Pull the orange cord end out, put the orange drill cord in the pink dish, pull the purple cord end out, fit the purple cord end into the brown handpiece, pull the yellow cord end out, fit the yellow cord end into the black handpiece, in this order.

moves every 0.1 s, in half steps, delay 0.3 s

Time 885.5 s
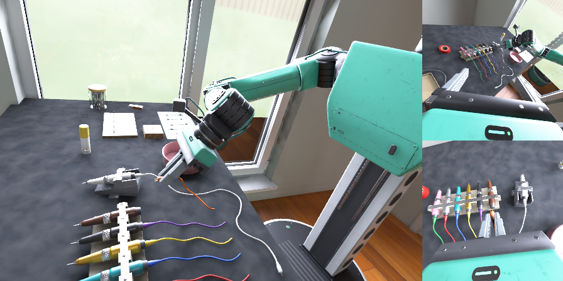C529 R485582353443579480466499594009e516562454 L567544283426544551545476586110e674583270

R483452588502498495500
R476476599502498495500
R474492604502498495500
R474500604502498495500
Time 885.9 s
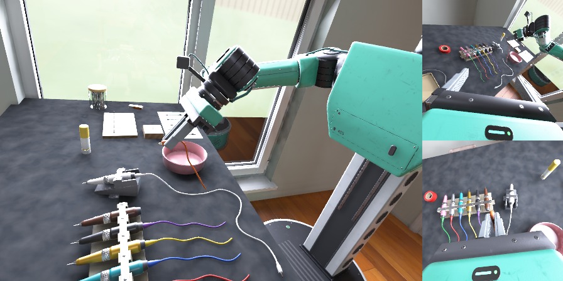C529 R484567363445581480465499594009e512553460 L567544283426544551545476586110e674583270

R474502604504498494500
R474502604504498494500
R477502594502500495500
R481502579502500495500
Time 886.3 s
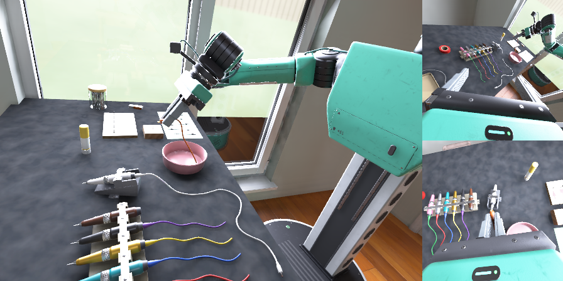C529 R478565387448583481463499593009e515551484 L567544283426544551545476586110e674583270

R485502558
R490500537501498497500
R497498519
R500498506
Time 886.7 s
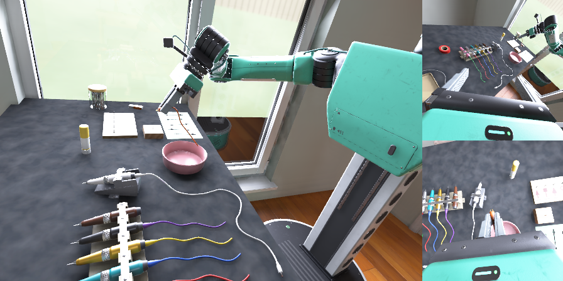C529 R474566403451585482463499593009e518550497 L566544284426544551545476586110e674583270

hold
hold
hold
hold
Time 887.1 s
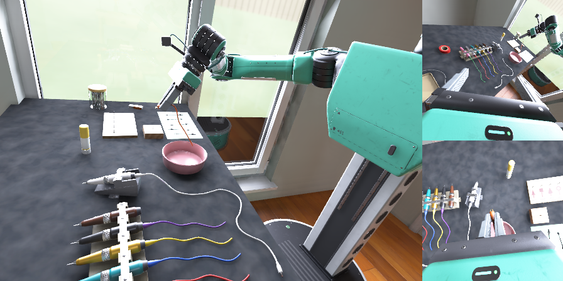C529 R473566406452586481462499592009e520549501 L566544283426544551545476586110e674583270

hold
R502498499
hold
hold
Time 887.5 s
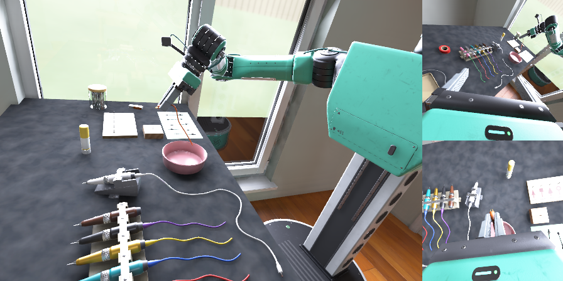C529 R473566406452586481462499592009e520549501 L566544283426544551545476586110e674583270

hold
R503522503
R504548505
R505570507
R509576511
